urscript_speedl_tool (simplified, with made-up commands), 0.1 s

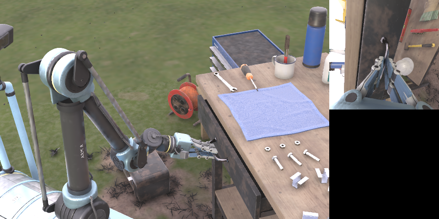R 105 1048 1269, 89 41 21, -40 91 -9, 11. Camera 1849, -4 55 83, 100 7 0

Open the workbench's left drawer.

speedl(in_tool([-0.006, 0.074, -0.156, -0.17, 0.01, -0.01]), a=5)
rq_move(255)
